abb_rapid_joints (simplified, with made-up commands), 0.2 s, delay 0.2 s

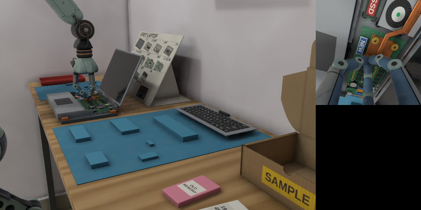R joints -2 10 124 -1 36 14, 360 13 42, 0 -1 -100, 98 -19 0, 0, tips 0 -9 145, 7 4 145, -7 3 145. Torso joints 211. Base. Camera 100 -1183 345, 41 87 -28, 90 -43 -2
MoveAbsJ [-2.4,10.1,123.8,-1.4,36.3,14.3], v10, fine, tool0;
g_MoveTo 0.1;
Set_thumb [0.0,-8.5,144.9];
Set_index [7.3,3.6,144.9];
Set_middle [-6.9,2.9,144.9];
Set_torso [210.5];
Set_base [0.0,0.0,0.0];

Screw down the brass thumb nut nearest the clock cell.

MoveAbsJ [-2.1,10.4,124.0,-0.6,35.8,68.7], v20, fine, tool0;
g_MoveTo 0.9;
Set_thumb [0.0,3.0,138.4];
Set_index [-8.7,-5.3,132.9];
Set_middle [10.1,-6.0,132.9];
Set_base [0.1,0.0,0.0];
